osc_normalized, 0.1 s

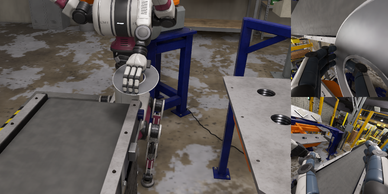R 574 -115 1358, 77 64 -8, 60 -67 43, 126, tips 0 -75 145, 23 74 147, 0 74 147, -23 74 147. L 700 139 1003, 65 -9 -75, -75 10 -66, 0, tips 0 2 142, 23 -16 145, 0 -16 145, -23 -16 145. Camera 1733 301 1518, -88 -9 -46, -11 99 2

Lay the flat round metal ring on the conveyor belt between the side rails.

[0.000, 0.000, 0.000, 0.000, 0.000, 0.000, -1.00, 0.000, 0.000, 0.000, 0.000, 0.000, 0.000, 0.000, 0.000, 0.000, 0.000, 0.000, 0.000, 0.034, -0.140, -0.040, 0.012, -0.002, -0.045, 1.00, 0.000, 0.000, 0.000, 0.000, 0.000, 0.000, 0.000, 0.000, 0.000, 0.000, 0.000, 0.000]
